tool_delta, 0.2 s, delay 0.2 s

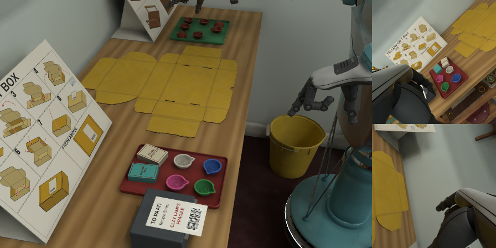R -9 499 1249, -44 83 35, -88 -30 -38, 72, tips 15 -12 123, 15 105 124, 6 44 75. L 267 440 563, 0 100 0, 98 0 -22, 71, tips 15 12 123, 15 -104 124, 6 -44 74. Base. Camera 700, 0 64 77, 100 0 0

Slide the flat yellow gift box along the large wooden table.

R496419521538523506501t500500500i500500501m500500500 L500500500500500500501t500500500i500498500m500500500 B500500500
